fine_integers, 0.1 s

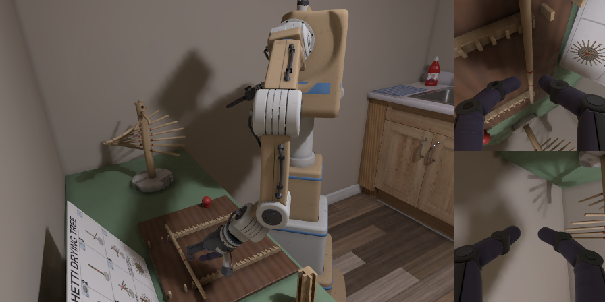R 358 -255 285, 89 11 -44, -7 99 11, 19, tips 0 -18 146, 0 17 147. L 222 538 73, 69 -14 -71, 62 61 48, 19, tips 0 18 146, 0 -17 146. Base. Camera -71 1108 654, 29 -87 -39, -95 -30 -5
35785,-25519,28488,-21,20321,1584,1878,0,-1802,14625,0,1735,14675,22219,53837,7294,11000,21113,2712,1893,0,1828,14577,0,-1725,14649,0,0,0

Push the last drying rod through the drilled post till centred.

35779,-25530,28491,-14,20316,1596,1908,0,-1806,14630,0,1821,14687,22666,53688,6825,10998,21107,2710,1885,0,1892,14579,0,-1807,14650,3,0,-2
